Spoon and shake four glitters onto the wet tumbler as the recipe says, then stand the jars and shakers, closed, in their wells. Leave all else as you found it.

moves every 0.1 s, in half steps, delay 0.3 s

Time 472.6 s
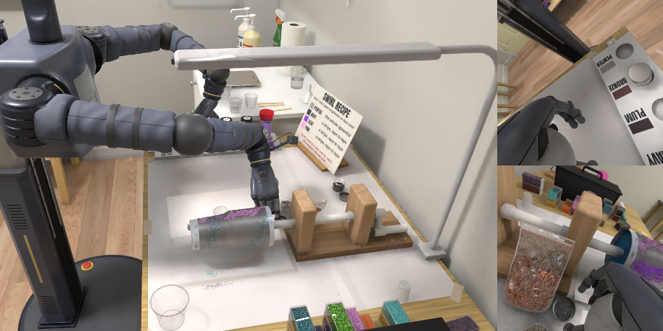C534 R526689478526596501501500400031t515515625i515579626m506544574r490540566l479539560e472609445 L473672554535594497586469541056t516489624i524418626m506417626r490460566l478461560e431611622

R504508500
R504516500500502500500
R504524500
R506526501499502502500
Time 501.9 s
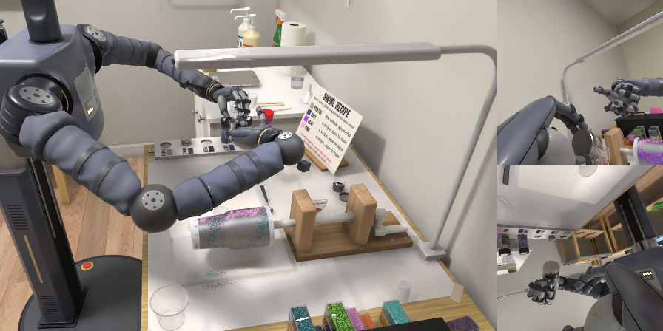C534 R503624495491476597425565509055t515511624i524582626m506582625r490541566l479539559e458629407 L495643525533558425435571527032t514480624i523433625m506432625r490457556l478458551e409633627

L483558536537486516500
L488544528529488511500
L491530518519492507500
L495514509
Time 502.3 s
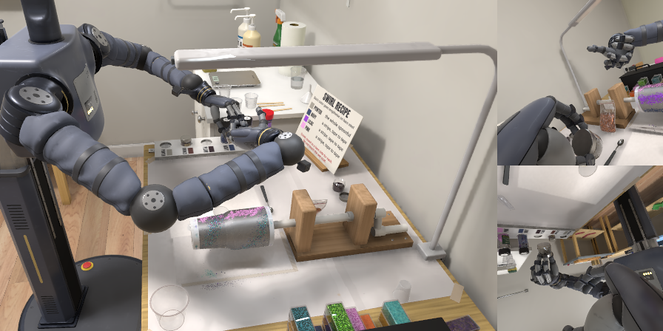C534 R503624495491476597425565509055t515511624i524581626m506582625r490541566l479539559e458629407 L491658535533581452424554538032t514480624i523433625m506432625r490457556l478458551e404633629

L499504502503500502500
hold
hold
hold
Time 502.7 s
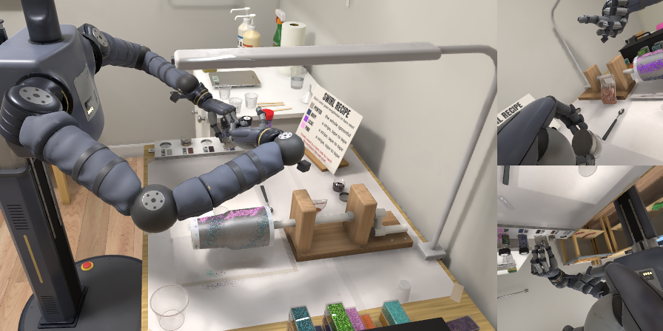C534 R503624495491476597425565509055t515511624i524581626m506582625r490541566l479539559e458629407 L489664539532587463420545540032t514480624i523433625m506432625r490457556l478458551e403633629

L498498499 B499500502
B491500513
B480499530
L493496503 B469499548
